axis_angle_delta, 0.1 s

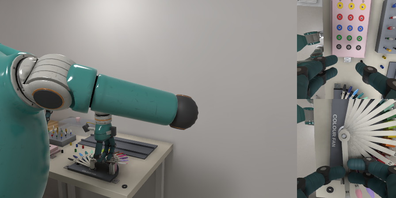R 274 -233 55, -2 -1 -100, 100 -2 -2, 2, tips 0 -10 130, 12 9 131, -12 9 131. L 331 79 143, 0 1 -100, 99 -16 0, 29, tips 0 24 146, 12 -22 147, -12 -22 147. Base. Camera -436 -586 474, 94 25 -23, 26 -96 1

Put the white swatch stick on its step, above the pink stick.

right position: 0.0 0.1 -0.5; rotation: 0.68 -0.33 0.66 0.1; gripper: 0.0; thumb: 0.0 0.4 -0.3; index: 0.0 -0.3 -0.2; middle: 0.0 -0.3 -0.2
left thumb: 0.0 0.1 -0.1; index: 0.0 0.0 0.0; middle: 0.0 0.0 0.0
